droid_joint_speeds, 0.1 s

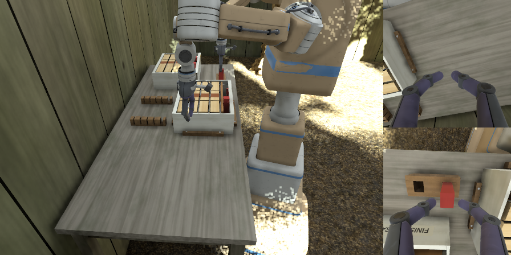R joints 96 45 -126 89 -58 4 29, 399 -386 140, 0 0 -100, -26 97 0, 39, tips 0 -28 146, 0 28 146. L joints 111 45 -120 119 -70 5 74, 340 306 236, 0 -1 -100, -6 100 -1, 13, tips 0 15 146, 0 -15 146. Torso joints 629. Base. Camera 50 1011 728, 30 -75 -58, -94 -34 -4

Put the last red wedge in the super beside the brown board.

[-0.11, -0.03, -0.01, -0.09, 0.09, -0.02, -0.04, 0.69, 0.000, 0.000, 0.000, 0.000, 0.000, 0.000, 0.00, 0.00, 0.00, 0.01, 0.00, 0.00, 0.00, 0.90, 0.000, 0.000, 0.000, 0.000, 0.000, 0.000, 0.000, 0.000, 0.000, 0.00]
